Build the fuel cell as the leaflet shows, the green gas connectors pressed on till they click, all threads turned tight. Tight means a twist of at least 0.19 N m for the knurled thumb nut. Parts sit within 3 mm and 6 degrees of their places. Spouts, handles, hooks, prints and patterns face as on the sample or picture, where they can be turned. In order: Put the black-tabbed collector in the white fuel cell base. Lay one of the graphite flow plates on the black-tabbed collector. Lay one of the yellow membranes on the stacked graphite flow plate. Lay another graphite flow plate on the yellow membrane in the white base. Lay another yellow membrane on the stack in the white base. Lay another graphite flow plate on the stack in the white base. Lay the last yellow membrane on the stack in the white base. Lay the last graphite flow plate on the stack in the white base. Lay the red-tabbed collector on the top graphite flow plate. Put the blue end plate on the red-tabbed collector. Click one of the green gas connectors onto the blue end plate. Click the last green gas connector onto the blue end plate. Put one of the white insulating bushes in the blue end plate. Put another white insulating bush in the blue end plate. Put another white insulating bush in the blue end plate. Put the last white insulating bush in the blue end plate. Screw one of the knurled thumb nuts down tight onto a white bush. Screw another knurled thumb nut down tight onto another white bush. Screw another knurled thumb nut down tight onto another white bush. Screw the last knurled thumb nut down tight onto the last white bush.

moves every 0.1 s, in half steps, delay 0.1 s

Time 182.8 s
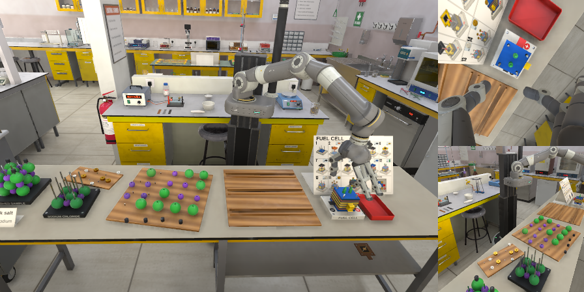C529 R635646453500600500546500411062t500447676i530625657m500532661r470625657e601552542

Rt500512487m500494500
Rt500512484m500496500
Rt500511489
Rt500509494
Rt500507498
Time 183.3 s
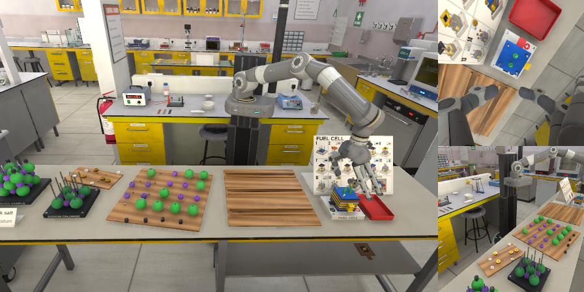C529 R635646453500600500545500411035t500466659i530625657m500524660r470625657e601552542

Rt500505500
Rt500505501
Rt500504500i500499501m500497499
Rt500502500m500499500 B500500497
Rt500502499i500498502m500495498r500499501 B500500490
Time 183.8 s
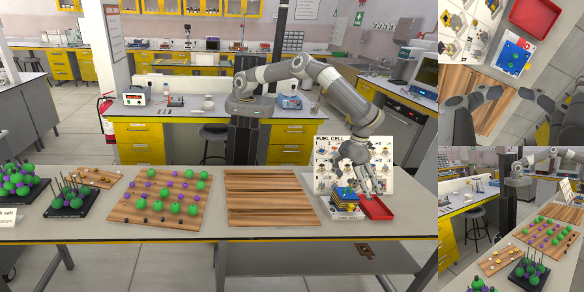C529 R635646453500600500545500411027t500473658i530625657m500523660r470625657e601552542

Rt500501500i500500499m500501500r500499500 B500500481
B500500474
R496500499i500501499r500501499 B500500467
Ri500505496r500505496 B500500460
Ri500505496r500505496 B500500453
